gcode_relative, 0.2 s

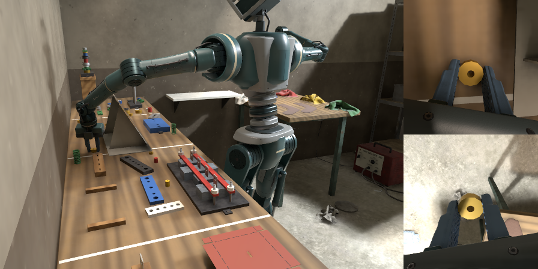R 331 -586 1176, 0 0 -100, 100 1 0, 28. L 480 561 867, 19 -14 -97, -58 -81 0, 29. Base. Camera -806 1056 1344, 71 -63 -30, -66 -75 1

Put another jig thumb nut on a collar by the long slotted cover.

T1 G91 G1 X4.0 Y19.6 Z4.8 A0.0 B0.0 C3.5 S0.2
T2 G91 G1 X0.0 Y0.0 Z11.8 A0.0 B0.0 C0.0 S0.4
